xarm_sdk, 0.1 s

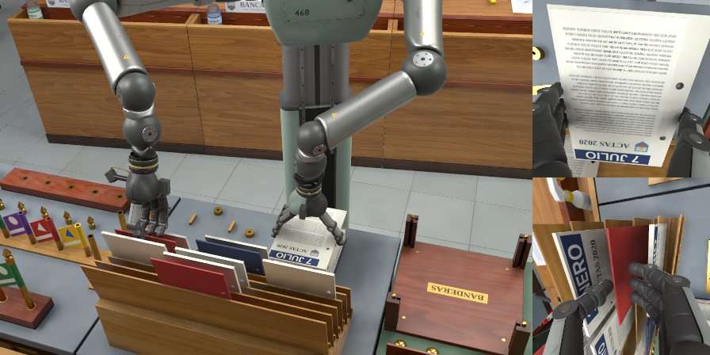R 599 -442 274, 28 -11 -95, -88 35 -31, 21, tips 0 -20 145, 23 18 146, 0 19 147, -23 19 147. L 464 -83 104, -3 -3 -100, 37 93 -4, 126, tips 0 84 140, 23 -79 143, 0 -80 143, -23 -79 143. Base. Camera 1560 -166 1165, -78 -1 -62, 4 100 -6
right.set_servo_cartesian([599.2, -442.5, 274.5, -162.2, 0.1, -111.6])
right.set_gripper_position(145)
right.move_thumb(0.0, -20.1, 144.5)
right.move_index(23.0, 18.5, 146.1)
right.move_middle(0.0, 19.0, 146.6)
right.move_ring(-23.0, 19.1, 146.8)
left.set_servo_cartesian([463.7, -83.4, 104.2, -177.6, -1.0, 158.0])
left.set_gripper_position(850)
left.move_thumb(0.0, 83.5, 139.7)
left.move_index(23.0, -79.3, 142.7)
left.move_middle(0.0, -79.6, 143.3)
left.move_ring(-23.0, -79.2, 143.3)
base.move(0.0, 0.0, 0.0)

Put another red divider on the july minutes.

right.set_servo_cartesian([599.3, -442.4, 268.7, -162.2, 0.0, -111.6])
right.set_gripper_position(144)
right.move_thumb(0.0, -19.6, 144.5)
right.move_index(23.0, 17.9, 146.0)
right.move_middle(0.0, 18.5, 146.6)
right.move_ring(-23.0, 19.2, 146.7)
left.set_servo_cartesian([463.9, -84.1, 99.8, -177.6, -1.0, 158.0])
left.move_thumb(0.0, 66.9, 146.4)
left.move_index(23.0, -70.0, 146.4)
left.move_middle(0.0, -70.1, 146.9)
left.move_ring(-23.0, -69.4, 147.5)
base.move(-0.1, 0.1, 0.0)
